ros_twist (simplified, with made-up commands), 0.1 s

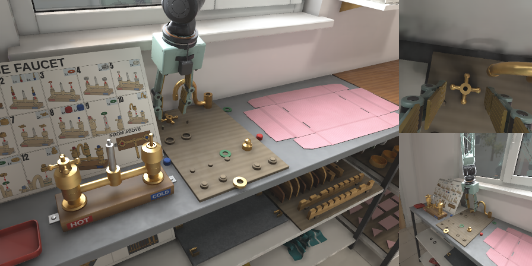R 848 286 845, 24 0 -97, 0 -100 0, 68. Camera 109 617 1303, 71 -42 -56, -48 -87 5

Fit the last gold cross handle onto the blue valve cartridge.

twist: {linear: {x: 0.013, y: -0.006, z: -0.053}, angular: {x: 0.00, y: 0.00, z: 0.00}}
gripper: {position: 0.068}
